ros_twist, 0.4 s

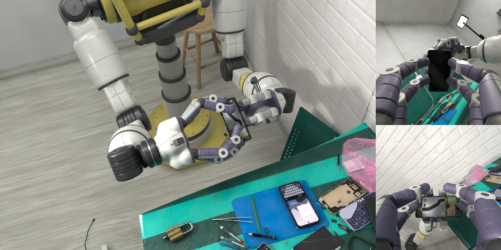R 811 -92 207, 9 100 0, 80 -7 -60, 34, tips 29 -34 231, 29 26 230, -29 70 235, -29 -70 234. L 773 -48 171, 32 -80 51, -51 -60 -62, 48, tips 29 38 234, 29 -36 234, -29 -36 234, -29 37 234. Camera 1423 -423 1011, -63 20 -75, 44 89 -13

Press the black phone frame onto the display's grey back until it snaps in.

right_twist: {linear: {x: 0.012, y: -0.027, z: 0.018}, angular: {x: 0.00, y: 0.00, z: 0.00}}
right_gripper: {position: 0.034}
right_thumb: {thumb_x: 0.000, thumb_y: 0.000, thumb_z: 0.000}
right_index: {index_x: 0.000, index_y: 0.000, index_z: 0.000}
right_middle: {middle_x: 0.000, middle_y: 0.000, middle_z: 0.000}
right_ring: {ring_x: 0.000, ring_y: 0.000, ring_z: 0.000}
left_twist: {linear: {x: 0.000, y: 0.000, z: 0.000}, angular: {x: 0.00, y: 0.00, z: 0.00}}
left_gripper: {position: 0.061}
left_thumb: {thumb_x: 0.000, thumb_y: 0.000, thumb_z: 0.000}
left_index: {index_x: 0.000, index_y: -0.002, index_z: 0.001}
left_middle: {middle_x: 0.000, middle_y: -0.009, middle_z: -0.001}
left_ring: {ring_x: 0.000, ring_y: 0.004, ring_z: 0.000}
